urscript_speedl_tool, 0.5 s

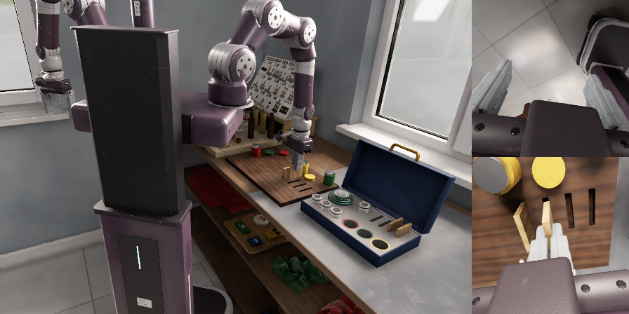R 250 559 1124, 1 100 0, 48 0 -88, 7. L -663 388 1208, 0 100 0, 97 0 -22, 94. Base. Camera 645, 1 42 91, 100 -3 0

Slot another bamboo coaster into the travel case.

speedl(in_tool([0.031, 0.187, -0.091, 0.00, -0.01, -0.02]), a=5) # right
rq_move(255) # right
speedl(in_tool([-0.001, -0.001, 0.000, 0.00, 0.00, 0.00]), a=5) # left
rq_move(0) # left
set_base([0.000, 0.000, 0.000])
